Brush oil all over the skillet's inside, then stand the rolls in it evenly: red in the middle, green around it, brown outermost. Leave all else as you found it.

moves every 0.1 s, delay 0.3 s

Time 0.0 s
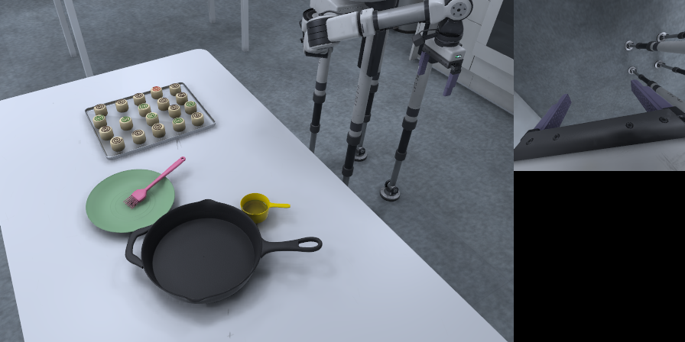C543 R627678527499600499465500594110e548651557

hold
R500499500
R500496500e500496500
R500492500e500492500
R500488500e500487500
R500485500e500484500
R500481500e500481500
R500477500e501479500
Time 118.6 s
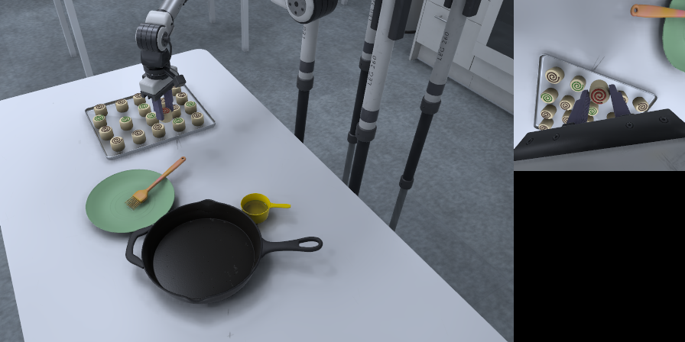C543 R435690503500600501457501410036e464611587

R520500438500490500500e475509443
R520500438499491500500
R521500437499491500500
R520499437499490500500
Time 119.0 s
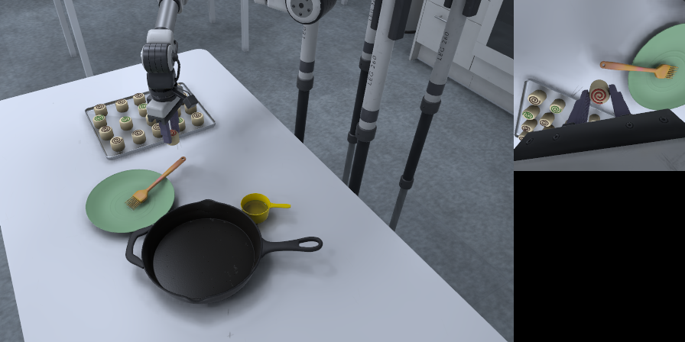C543 R444690478500600501470501405036e451612566

R520499437500490500500
R520499438500491500500
R521499437499491500500
R521499437499490500500
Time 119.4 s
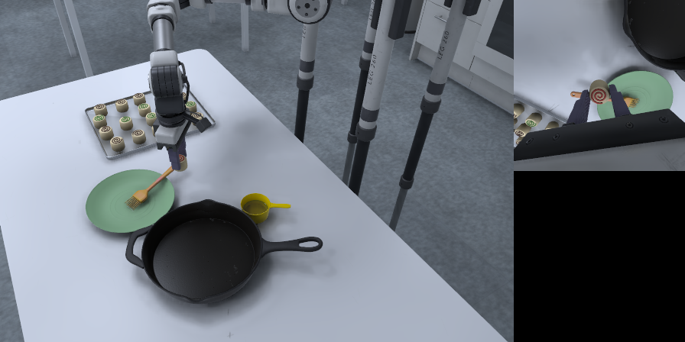C543 R452690453500600500483500401036e444615542

R521499437499490500500
R520499437499490500500
R518505443499491500500
R515515452499493500500
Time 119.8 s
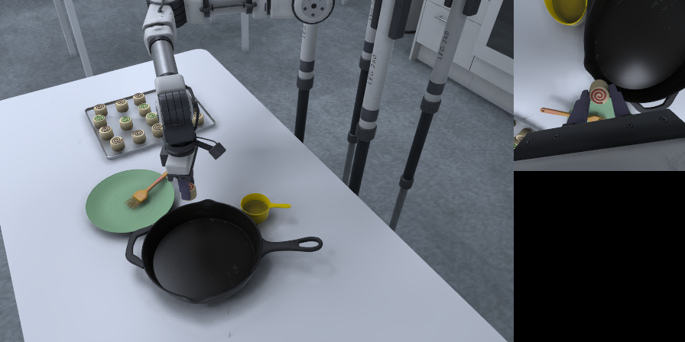C543 R460689427500600501496501400036e444616515

R510520468500495500500
R504516485
R499508496499500501500
hold
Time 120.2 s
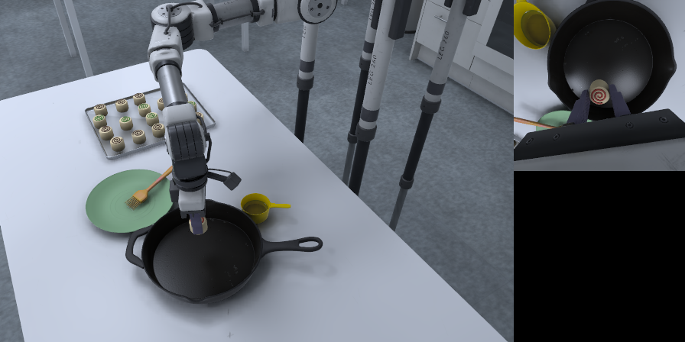C543 R468692404501600500509500400036e451619492

hold
hold
hold
R500500501
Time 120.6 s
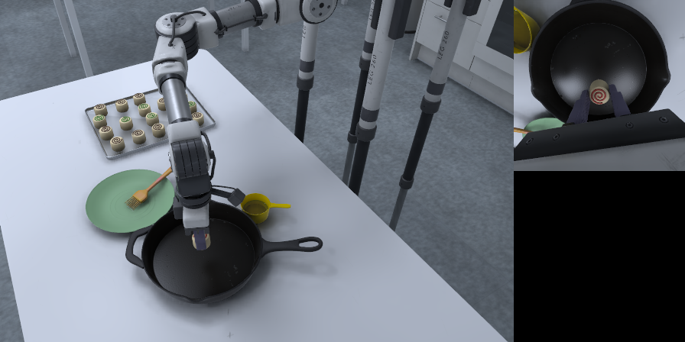C543 R469696400500600500510500401036e453621488

R500505501
R500515501
R501523501
R501526501
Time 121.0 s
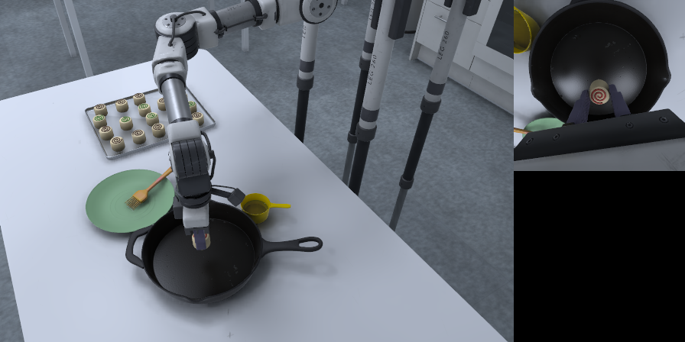C543 R469696400500600500510500401036e453621488

R500523500
R500517500
R499509500
R500504500
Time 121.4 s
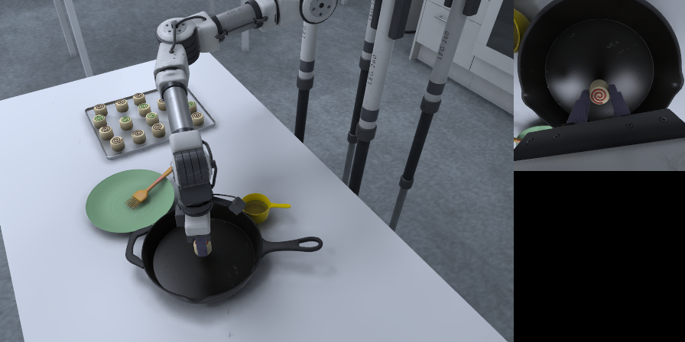C543 R469704401500600500510500401036e453625488

hold
hold
hold
R500501500500500500508
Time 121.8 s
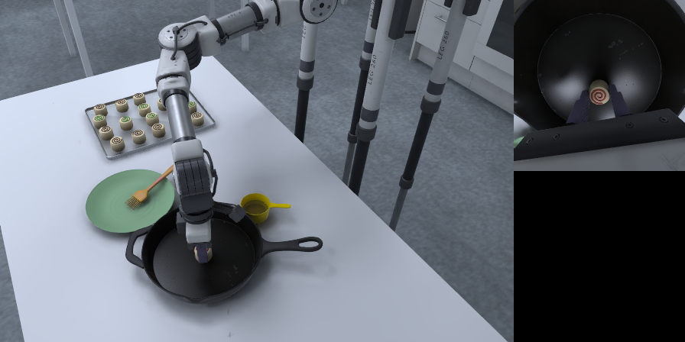C543 R469708401500600500510500401036e454627488

hold
hold
hold
hold
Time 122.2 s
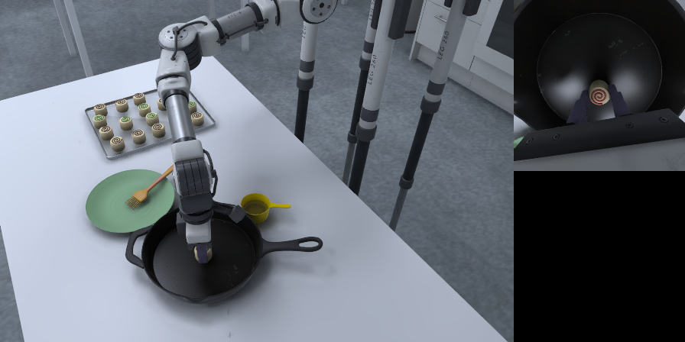C543 R469709401500600500510500401036e454628488

hold
hold
hold
hold
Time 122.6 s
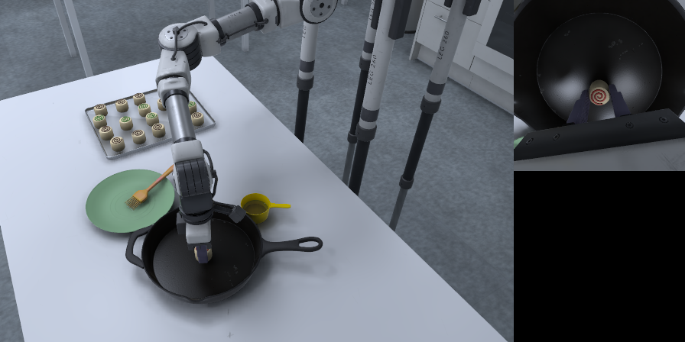C543 R469709401500600500510500401036e454628488

hold
hold
hold
R500499500
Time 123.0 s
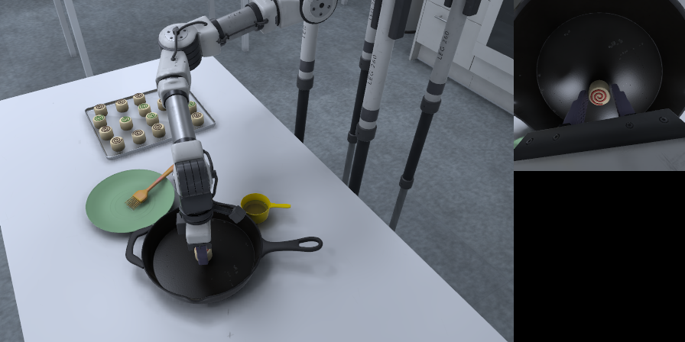C543 R469709401500600500510500401044e454628488

R500498500
R500494500
R500477501
R499460505e493484510
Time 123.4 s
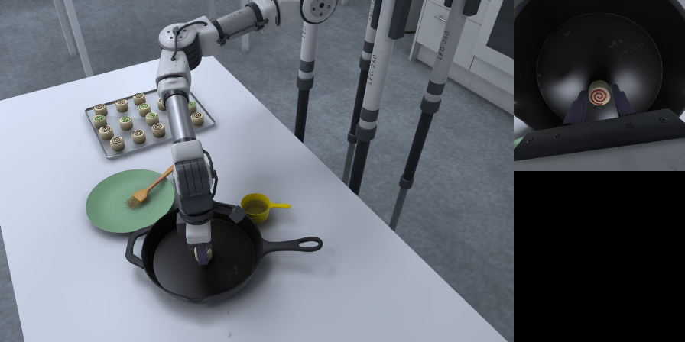C543 R469709401500600500510500401044e454628488

R494460523e486481525
R489475543e481486542
R485489557
R484497561
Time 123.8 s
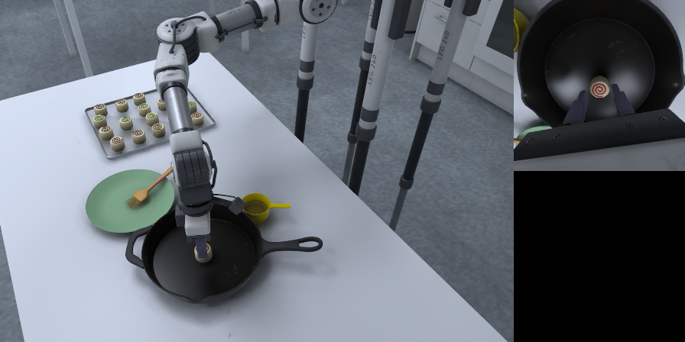C543 R469700401500600500510500401044e453624489

R484501563
R484502564
R484501564
R484501563
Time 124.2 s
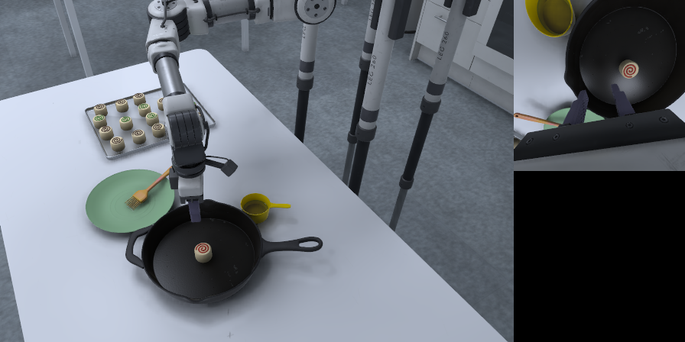C543 R464693421500600499510499401044e445619509

R484501563
R484501563
R484500563
R484500563
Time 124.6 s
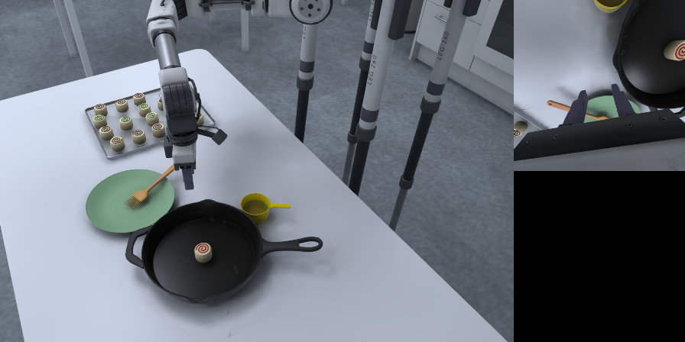C543 R457693447500600499510499401044e443617535

R484500563e523495559
R484500562
R484500562
R485501562
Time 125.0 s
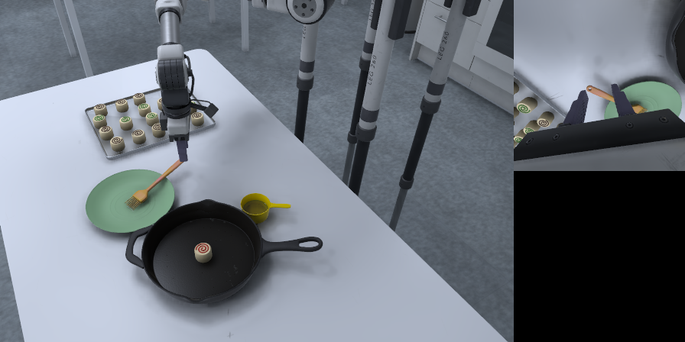C543 R451694472500600499510499401044e449613561

R484500562
R485502561
R486510554
R489517543
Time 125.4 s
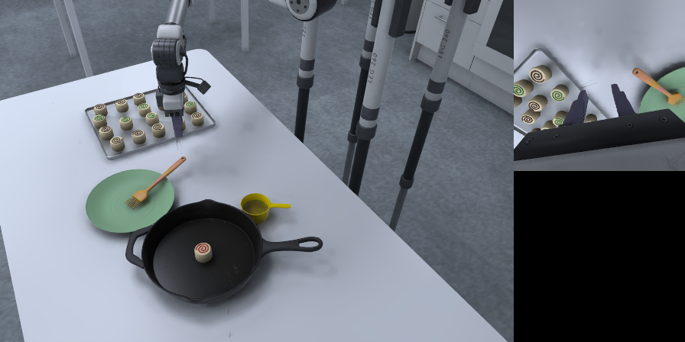C543 R445694497500600499510499401044e461610584

R493517524
R497511509
R500505501
hold
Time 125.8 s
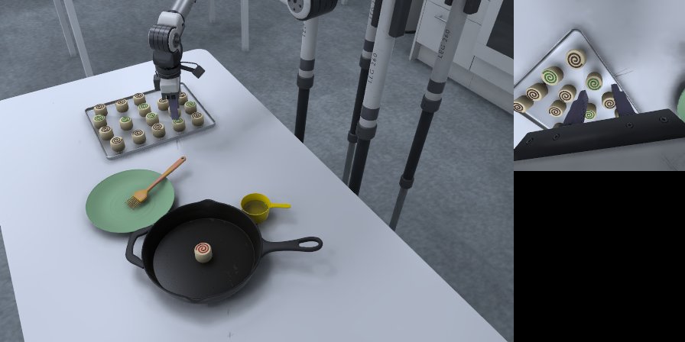C543 R439697519500600500510499401044e475609598

hold
hold
R502503497
R504508494
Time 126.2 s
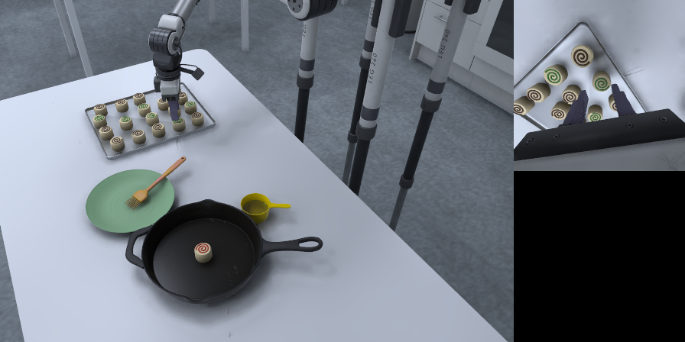C543 R439700521500600500510500401044e476610598

R504513495
R502515498
R500516501
R500514500
